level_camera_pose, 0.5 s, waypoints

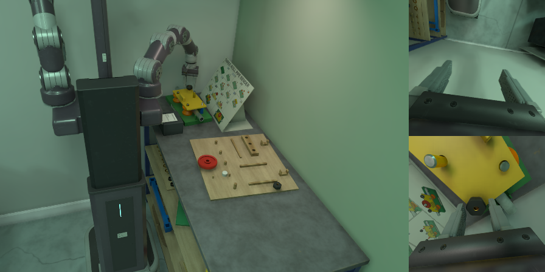R -13 969 1888, 0 100 -1, -99 0 11, 46. L -676 716 1574, 0 100 0, -95 0 -33, 94. Base. Camera 1082, 5 58 81, 100 -8 0
R497742722500600499401500511046 L331679644500600500405500467094 B500500500

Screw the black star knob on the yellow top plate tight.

R497742722501600500445500416046 B499500500
